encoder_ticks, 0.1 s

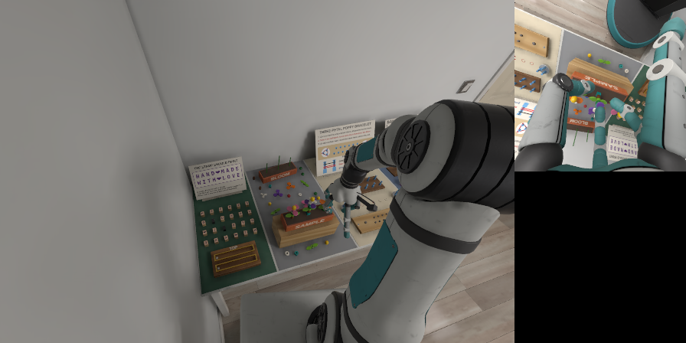R joints 20 12 125 0 42 -90, 448 -138 341, 0 0 -100, 34 94 0, 36, tips 0 -27 144, 109 -35 133, 15 20 145, -15 20 145, -109 -35 133. Torso joints 824. Base. Camera 18 183 1009, 69 -4 -72, -5 -100 0
2271,2190,3473,2048,2531,1025,36,0,-27,144,109,-35,133,15,20,145,-15,20,145,-109,-35,133,824,0,0,2048

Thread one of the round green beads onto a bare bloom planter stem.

2271,2189,3475,2047,2530,1032,43,0,-30,146,111,-36,131,18,24,147,-18,24,147,-111,-36,131,824,20,-4,2048
